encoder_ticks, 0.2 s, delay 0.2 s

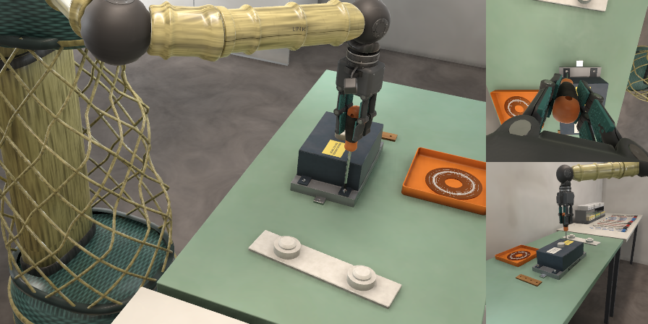R joints 82 37 90 88 -96 -85 -22, 832 -151 1014, 0 1 -100, -96 29 0, 31. Torso joints 805. Camera 1088 -1362 1701, -32 78 -54, 92 40 3
2980,2465,3073,3045,955,1085,1801,31,805

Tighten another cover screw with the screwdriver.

2966,2465,3089,3045,938,1077,2348,21,804
